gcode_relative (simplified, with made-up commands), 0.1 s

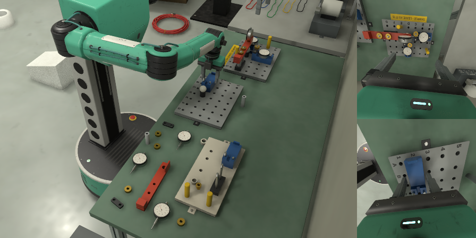R 481 143 60, 0 -1 -100, 99 11 0, 54. L 551 502 272, 0 0 -100, 0 100 0, 110. Base. Camera 1019 -975 1028, -38 60 -71, 85 53 0

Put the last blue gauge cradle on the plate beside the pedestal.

T1 G91 G1 X4.8 Y-5.6 Z16.2 A0.0 B0.0 C0.0 S59.7
